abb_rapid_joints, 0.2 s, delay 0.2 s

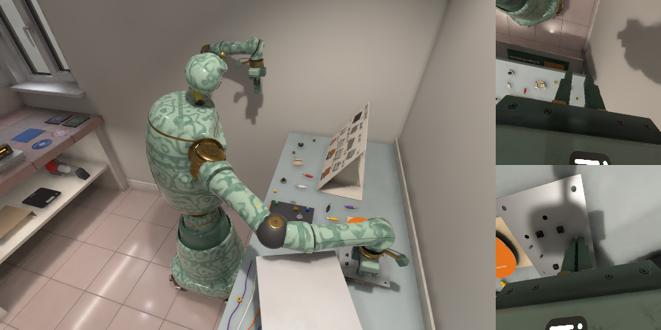R joints 77 67 -71 63 -127 100 -6, 510 -568 33, 0 1 -100, -50 -87 -1, 2. L joints 157 63 -119 117 163 -124 63, 391 311 310, 1 0 -100, 50 86 1, 21. Torso joints 269. Base. Camera 97 -931 857, 13 76 -63, 98 -22 -5
T_ROB_R: MoveAbsJ [77.4,66.5,-71.3,63.0,-127.3,100.3,-5.9], vmax, fine, tool0;
T_ROB_R: g_MoveTo 2.2;
T_ROB_L: MoveAbsJ [156.7,63.3,-119.1,116.6,163.4,-123.9,62.6], vmax, fine, tool0;
T_ROB_L: g_MoveTo 21.4;
Set_torso [268.6];
Set_base [0.0,0.0,0.0];

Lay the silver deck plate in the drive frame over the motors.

T_ROB_R: MoveAbsJ [81.7,69.9,-72.2,71.4,-129.5,106.5,-7.0], vmax, fine, tool0;
T_ROB_R: g_MoveTo 0.0;
T_ROB_L: MoveAbsJ [157.0,63.3,-119.4,116.3,163.7,-123.9,88.3], vmax, fine, tool0;
